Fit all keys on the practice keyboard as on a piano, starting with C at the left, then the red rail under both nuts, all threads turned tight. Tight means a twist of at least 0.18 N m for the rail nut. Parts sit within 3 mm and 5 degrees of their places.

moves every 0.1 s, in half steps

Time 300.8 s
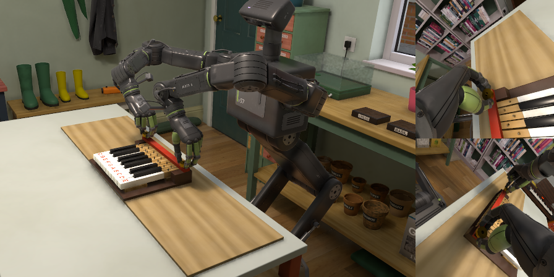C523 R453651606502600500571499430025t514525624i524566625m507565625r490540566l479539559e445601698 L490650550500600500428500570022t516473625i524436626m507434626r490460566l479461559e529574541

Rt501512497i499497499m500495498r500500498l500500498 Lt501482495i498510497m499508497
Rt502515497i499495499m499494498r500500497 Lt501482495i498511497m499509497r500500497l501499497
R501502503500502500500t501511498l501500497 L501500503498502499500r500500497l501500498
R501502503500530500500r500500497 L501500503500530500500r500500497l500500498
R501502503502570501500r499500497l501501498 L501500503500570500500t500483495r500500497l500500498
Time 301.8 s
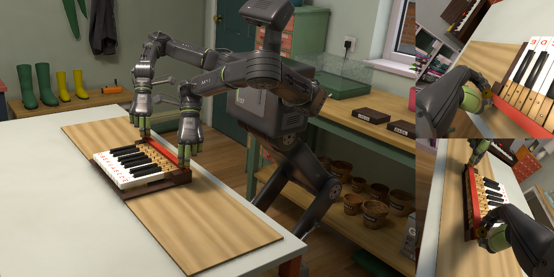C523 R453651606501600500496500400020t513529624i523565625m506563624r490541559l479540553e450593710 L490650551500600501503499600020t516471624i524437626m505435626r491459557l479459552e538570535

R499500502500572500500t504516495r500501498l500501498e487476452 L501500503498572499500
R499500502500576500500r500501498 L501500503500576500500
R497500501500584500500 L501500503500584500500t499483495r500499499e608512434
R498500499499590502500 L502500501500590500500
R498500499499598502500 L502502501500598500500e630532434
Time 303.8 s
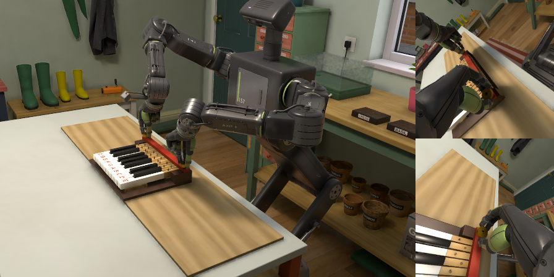C523 R453651606500600501464499593022t512528624i523566625m505564625r489543556l478542551e455572654 L490650551500600500536500407022t516472625i524436626m506434626r490458556l478459551e564599512

Rt502495500i500506500m500506500r500499502l500499501 Lt499507499i500490499m500492499r500501502l500501501
R498502503t502495500i500504500m501506500l501498503 Lm500495499r500501504l500501503
Rt502497500r500498506l501498506 Lt500503500i500496500m501498500l501502506
Rr500499504l500499504 Lr500501506
Rl500500502 Lt500499500r500501505l500500503
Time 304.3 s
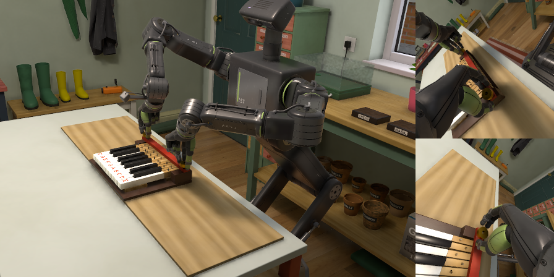C523 R453651606500600502464499593034t515522624i523571625m506572625r490541561l478540556e455572654 L490650551501600500536500407037t515479624i524427626m506428626r490459561l479461556e563599512

Rr500500502l500500502 Lt500499500r500501505l500500503
Lr500500502l500500502
Rm500500501r500500502 Li500501499r500500502
Rr500500502l501500501 Ll500500501
R498502503500482500500r500500502 L499500504500480500500
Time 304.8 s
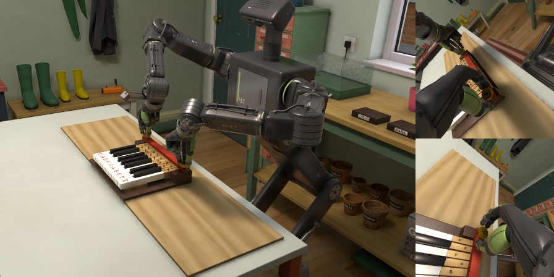C523 R453651606500600502464499593035t515522624i523571625m506572625r490541564l478540558e455572654 L490650551501600500536500407035t515478624i524429625m506428626r490460566l478461559e564599512

R498502503500442500500 L499502502500442500500
R499500504500414500500r500500501l500499501e517474492 L499502502497414501500
R502500504499414502500 L501498506499414502500e583474492
R499500504499420502500 L500498507500420500500
R497502505500424500500l501500500 L497502505500422500500
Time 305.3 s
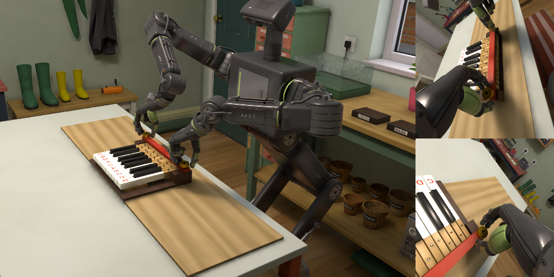C523 R453651606500600501414499550034t515522624i523571625m506572626r490540566l478539559e455568662 L490650551501600499586499449035t515478624i524429625m506428626r490460566l478461559e574592511

R495504504500426500500 L497504505500424500500
R496504502500428500500e504490512 L499506504501426498500e534486499
R496504502500424500500 L498504503501422498500
R498502503499420502500e499496530 L498502503500418500500
R497502505498416499500 L497502505499414502500
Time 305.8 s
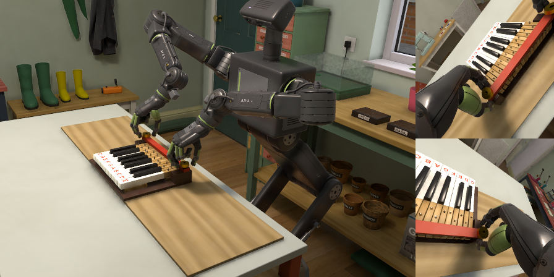C523 R453651606500600501404500473034t515522624i523571625m506572626r490540566l479539559e452569680 L490650551501600500597499526035t515478624i524429625m506428626r490460566l478461559e569585513

R495502504498406499500e487532561 L495502504500404500500e469490510
R495502504500400500500 L496502502500398500500
R494502505499406502500 L496500502498404499500
R497502505500416500500 L497502501499414497500e464496517
R499500502498436499500t500504500i500496500m500494499 L500502500501434498500t500495500i500504500m500506499
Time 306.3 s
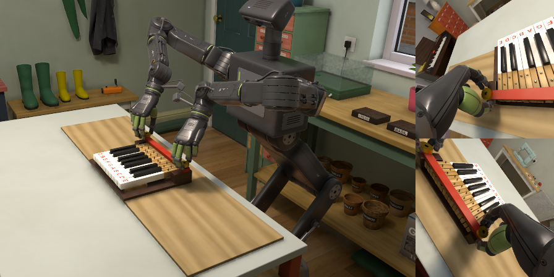C523 R453651606500600500455500411034t515522624i523571625m506572625r490540566l479539559e452579704 L490650551501600500545499589034t515478624i524429625m506428626r490460566l478461559e548581522

R497498501498468499500m500494499 L500502500500466500500
R496500502500490500500t500504500i500496500m500495500 Lt500495500m500505500
Rt500504500i500496500m500496500 Lt500496500i500504500m500504500
Rt500499500i500496500m500496500 Lt500501500m500505500
Ri500496500m500495500 Li500504500m500500499
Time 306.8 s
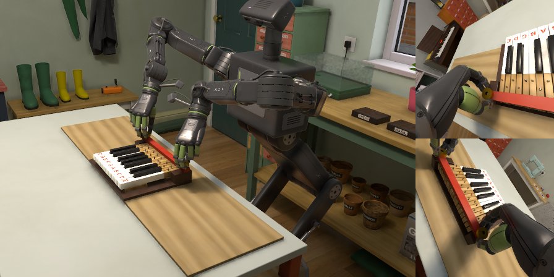C523 R453651606500600500463500407025t515525624i523565625m506565625r490540566l479539559e452579705 L490650551500600500537499593024t515473625i524434625m506434626r490460566l478461559e545581524

Ri500496500m500501500 Lt500492498i499502499m500503498r500500499
Rt501504499i500500499m500499499 Lt501483495i499506498m500507497r500500497l501500498
Rt501512498i500497499m500496498r500500498l500500498 Lt501482495i499506498m500508497
Rt501514497i499495498m500494498r500500497 L498500503t501485496r500500497l501499497
R498502503500516500500t501514497i499493499m499493498l501500497 L496500502500514500500r500500497
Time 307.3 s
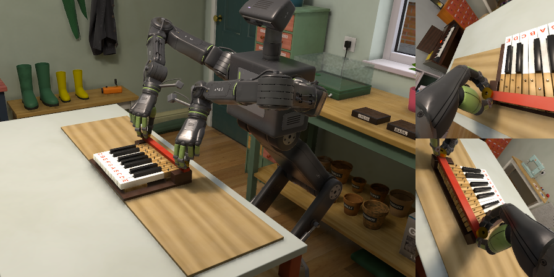C523 R453651606500600500462500408022t515527624i524564625m507563625r490540563l479539558e452580706 L490651551501600500538499592021t515471624i524435625m507435625r490460563l479460557e545581524

R498502503500548500500t501514496i499492498m499493497r500500497e484490438 L496500502500546500500r500500497l501500498
R498502503500572500500t502515496m500492497r500500497l501501498 L499500502500572500500r500500497l500500498
R498502503500580500500t503517496i499491497m500491497l500500498 L499500502500580500500e619518446
R498502503500582500500t503519495i498490497r500500497l500500498 L499500502500582500500r500500497l500500498
R498502503500582500500t504521494i498489497m499489496l500500498e498456365 L499500502500582500500
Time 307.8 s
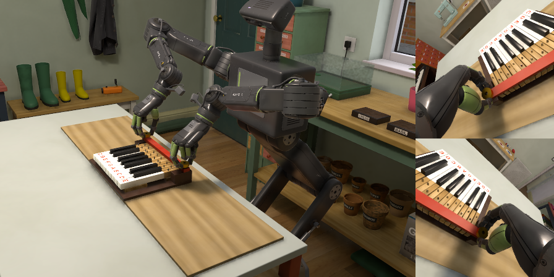C523 R453651606500600500417500445020t514527624i524563625m506563625r490540560l479539555e450579694 L490651551501600500583499555021t515471624i524435625m507435625r490460559l479460554e560583516

R498502503500584500500r500501497l500501498 L498500503500582500500r500499498l500499498
R498502503501582498500l500501498 L498500503500582500500t501484495i499507498m499509497l500499498e606524473
R498502503501566498500i498490496m500489495r500501498 L498500503500566500500t501482495i498508498m499510497
R498502503502536501500t508521493r500501499l500501499 L498500503501534503500t501484495i499507498r499499499l500499499
Lt500485496i499506498m500508497
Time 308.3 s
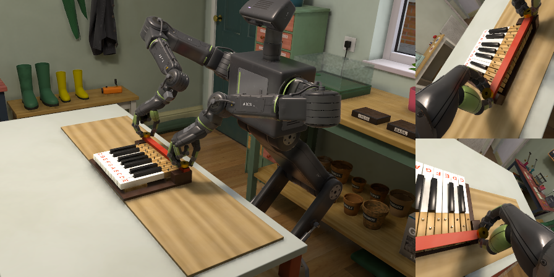C523 R453651606499600501400499503020t510528624i524561625m506563625r490541557l478541552e449575676 L490651551500600500600500497021t516471624i524435625m506436625r490459557l478459551e573586512

Rt511521494r500501499l500501499 Lt499486496r500499499
Lm500507497r500499499
Li499505499r500498499
Rt511522494r499501499
L499500504499500497500
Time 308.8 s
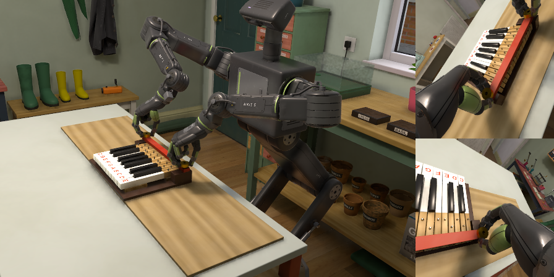C523 R453651606499600501400499502020t511528624i524562625m507563625r490543556l478542551e450574676 L490651551500600500600500498021t516471624i524435625m506435625r490457556l478458551e573587512

Rt512522494 L501502506
hold
hold
Rt507512497i499494498m499493497 Lt499492498i500503499m500504498
Rt500501500i500499500m500499500 Lt500499500i500501500m500501500
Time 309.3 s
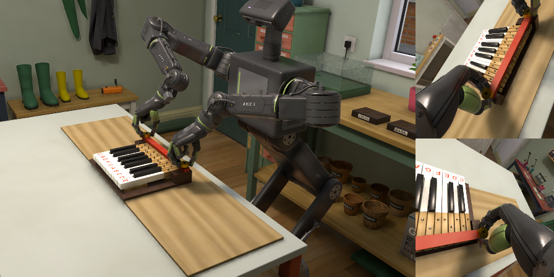C523 R453651606499600501400499502020t511527624i524562625m506563625r489543556l478542551e450574676 L490651551501600500600499498021t515471624i524435625m506435625r490457556l478458551e573586512

Rt500498500i500502500m500502500 Lt500502500i500498500m500498500
Rt500496500i500504500m500504500 Lt500504500i500496500m500497500
Rt502494500i500507500m500507500r500499502l500499501 L499502504t500505500i500495500m500496500
Rt503495500i500507500m500507500r500499504l501498504 Li500497500
R497502505t503498500m500504500r500498507l501497504 Lm500498500r500501502l500501501
